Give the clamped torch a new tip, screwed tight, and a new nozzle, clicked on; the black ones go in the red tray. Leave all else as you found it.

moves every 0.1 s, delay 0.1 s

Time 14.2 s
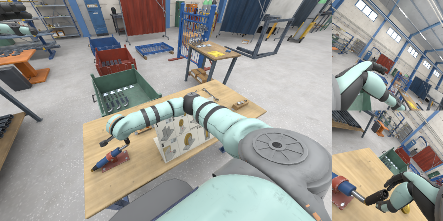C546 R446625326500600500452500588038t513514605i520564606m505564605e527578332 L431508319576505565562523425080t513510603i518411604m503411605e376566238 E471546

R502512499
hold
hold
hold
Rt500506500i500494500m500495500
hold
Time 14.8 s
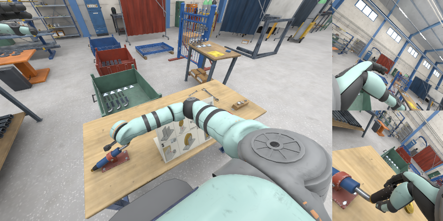C546 R446632326500600500452500588038t513514605i520564606m505564605e528582331 L431508319576505565562523425080t513510603i518411604m503411605e376566238 E471546

Ri500494500m500495500
Rt500505500i500494500m500495500
Rt500504500i500494500m500495500
Rt500505500i500494500m500495500
Rt500499500i500499500m500495500
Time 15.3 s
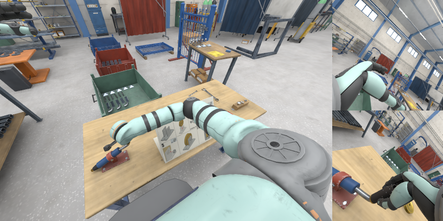C546 R446632326500600500452500588022t513521605i520555606m505556605e528582331 L431508319576505565562523425080t513510603i518411604m503411605e376566238 E471546

Ri500499499m500494499
Rt501511497i499492498m500496498
Rt503529490i498484495m499490495
Rt504538483i497480493m499485492
Rt504534485i497482493m499486493
Ri497481493
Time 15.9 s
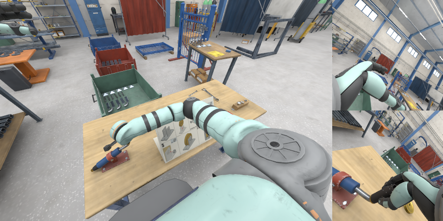C546 R446632326500600500452500588017t512523604i521553606m505553605e528582331 L431508318576505565562523425080t513510603i518411604m503411605e376566238 E471546

Ri497481492m499485493
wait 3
Rt506533484i494482492
hold
Rt507535483i494480492m502485492
hold
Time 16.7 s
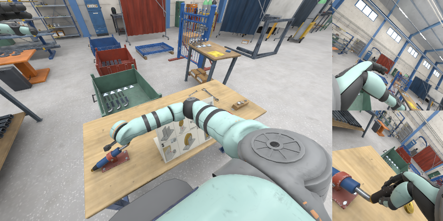C546 R446632326500600500452500588016t512524604i522553606m503552605e528582331 L431508319576505565562523425080t513510603i518411604m503411605e376566238 E471546

Rt507537480i494478490m500483491
Rt506541476i493475488m498481489
Rt507542474i492474487m500480488
Ri492473486m503483490
R499495499m502483490
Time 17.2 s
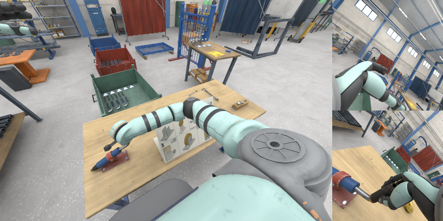C546 R446632326500600501452500588014t513525604i523554606m502549604e528582331 L431508319576505565562523425080t513510603i518411604m503411605e376566238 E471546

R499492499
R499490499
R499487499t506540475i493470484
R499485499
R499485499
